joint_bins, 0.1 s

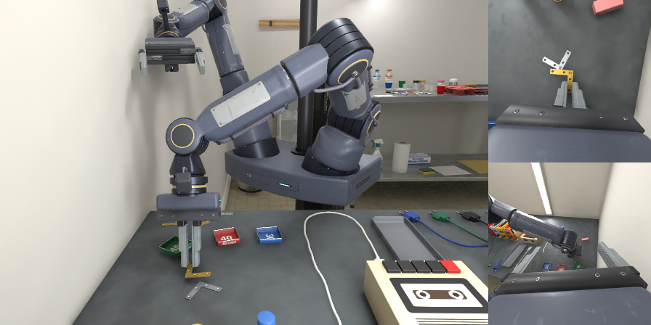R joints -13 2 1 112 54 31 93, 471 -35 354, 53 75 -39, 82 -57 1, 110. L joints 5 58 29 80 106 -63 95, 606 140 25, 26 22 -94, 64 -77 0, 9. Torso joints 449. Camera 928 558 379, -72 -62 -31, -65 76 -3

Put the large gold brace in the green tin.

128 128 128 128 128 128 128 255 130 126 134 126 136 124 113 1 128
